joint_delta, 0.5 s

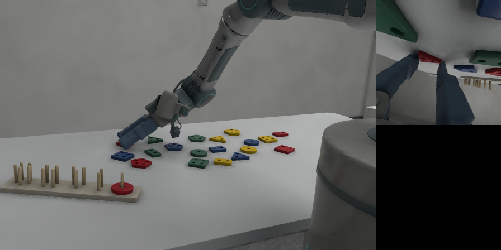R joints -1 80 58 -109 -58 54, 750 207 20, 13 81 -57, -98 20 6, 42. Torso joints 215. Camera -332 578 383, 86 -44 -26, -45 -89 5

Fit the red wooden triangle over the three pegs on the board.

R465356719598564425492
